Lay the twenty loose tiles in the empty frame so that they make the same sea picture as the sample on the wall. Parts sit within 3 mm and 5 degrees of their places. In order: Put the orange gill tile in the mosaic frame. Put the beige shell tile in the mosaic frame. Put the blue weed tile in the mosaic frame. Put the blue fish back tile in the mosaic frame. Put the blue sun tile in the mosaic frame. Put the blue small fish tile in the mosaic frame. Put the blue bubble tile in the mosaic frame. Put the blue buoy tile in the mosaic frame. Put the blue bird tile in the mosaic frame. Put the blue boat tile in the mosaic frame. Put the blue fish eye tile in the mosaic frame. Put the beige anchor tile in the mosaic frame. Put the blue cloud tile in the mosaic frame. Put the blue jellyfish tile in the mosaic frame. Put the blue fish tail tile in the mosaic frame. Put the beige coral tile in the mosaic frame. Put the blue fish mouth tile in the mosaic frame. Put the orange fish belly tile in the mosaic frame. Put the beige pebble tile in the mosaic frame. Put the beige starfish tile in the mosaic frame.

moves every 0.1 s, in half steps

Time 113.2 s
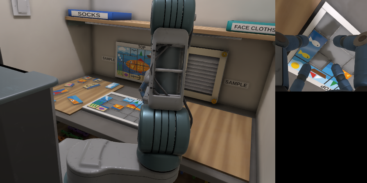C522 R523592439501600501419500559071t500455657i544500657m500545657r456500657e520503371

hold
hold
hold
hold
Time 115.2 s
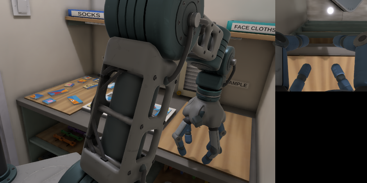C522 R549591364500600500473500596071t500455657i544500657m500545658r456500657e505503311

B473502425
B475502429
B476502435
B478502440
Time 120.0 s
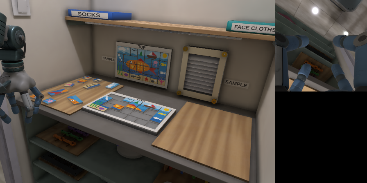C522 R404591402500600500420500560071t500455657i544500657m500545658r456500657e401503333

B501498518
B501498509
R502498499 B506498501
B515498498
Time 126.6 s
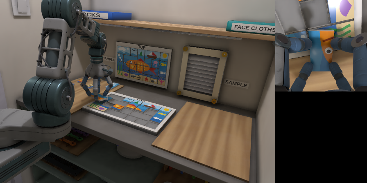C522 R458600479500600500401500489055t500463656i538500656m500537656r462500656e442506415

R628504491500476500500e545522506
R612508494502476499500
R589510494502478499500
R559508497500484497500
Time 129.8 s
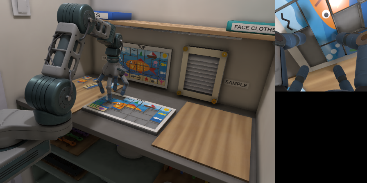C522 R470601492500600500402500519083t500449657i551500658m500551658r449500657e449511426

R414500605500584500500e472522581
R411500607500586500500e468526586
R411502607500586500500e463528590
R413504606500586500500e461530589
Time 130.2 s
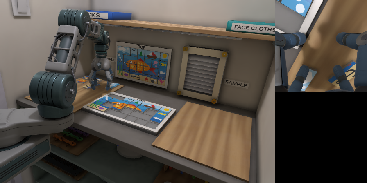C522 R452601515500600499431501572083t500449657i551500658m500551658r449500657e443516444

R415506602500586500500
R427510588503580500500
R441514571503572500500
R461512548502554499500
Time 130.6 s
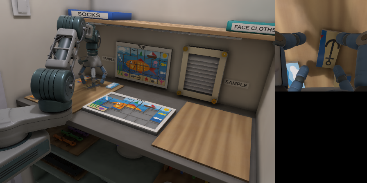C522 R437603532500600500479500598083t500449657i551500658m500551658r449500657e434522460

R480508526500532500500
R491502512501514502500
R498500501503506500500
hold
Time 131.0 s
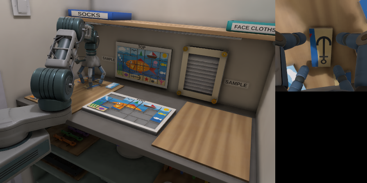C522 R435604534500600500490500600083t500449657i551500658m500551658r449500657e432524464

hold
hold
R500508500
R500516500500498500500
R500520500
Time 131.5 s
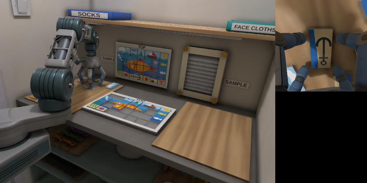C522 R435606534500600500490500599083t500449657i551500658m500551658r449500657e432524464

R500518500t500505500i495500500m500495500r505500500
R500514500
R500510500t500505500i495500500m500495500
Rt500505500i495500500m500494500r505500500
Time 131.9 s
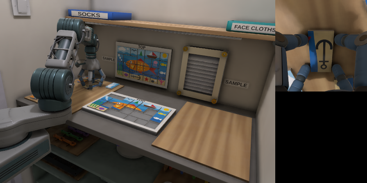C522 R436609534500600500489500599075t500453658i547500658m500547658r453500657e432525464

Rt500505500i495500500m500494500r505500500
Rt500505500i495500500m500494500
Rt500501500i498500500m500498500r501500500
Rt500507498i489500497m500489497r510500498
Rt500513496i479500493m500480493r520500494
Rt500517495i473500491m500474491r526500492
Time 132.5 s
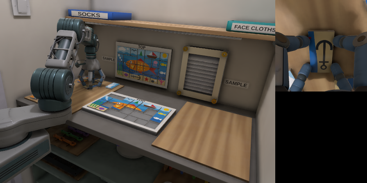C522 R436609534500600500489500599064t500458657i542500657m500541657r458500657e432525464

R500498500t500513496i479500493m500479493r521500493
R500502500t500512497i481500494m500481494r519500494
R500500500t500513496i480500493m500480493r520500493
R502496499i479500493m500479493r521500493
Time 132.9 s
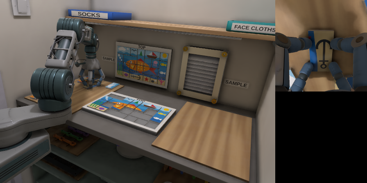C522 R436608534500600501489499599055t500462656i537500656m500536656r462500656e432525464

R500492500m500478492r522500492
R500488500
R500480497500498500500
R503468495500494500500
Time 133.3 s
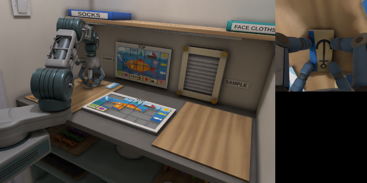C522 R436605534500600500488500599055t500462656i537500656m500536656r462500656e432524464

R512466480500484500500
R522474460498470501500
R535486434500456500500
R548494412500444500500
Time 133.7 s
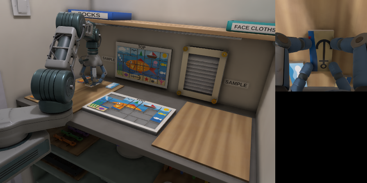C522 R441601524500600501464500593055t500462656i537500656m500536656r462500656e435519456

R556498396500438500500
R562498388498438501500e536472403
R563498385497438500500
R563498382499438498500
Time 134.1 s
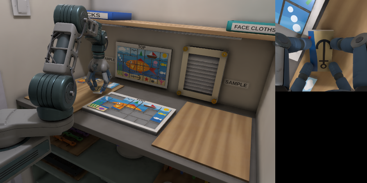C522 R454601501500600500427500568055t500462656i537500656m500536656r462500656e442512436

R561498384500438500500
R563500385498438501500
R563500385497436500500
R563500385497436500500
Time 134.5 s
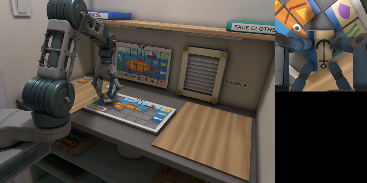C522 R467601476500600501404500529055t500462656i537500656m500536656r462500656e446507416

R561500386499438498500
R559504390500438500500
R552506404498440501500
R542508424497448500500
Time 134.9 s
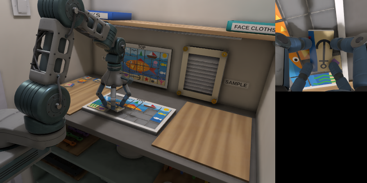C522 R479602455499600500401500486055t500462656i537500656m500536656r462500656e447504400

R529508449499460498500
R515506473500476500500
R506502488500490500500
hold
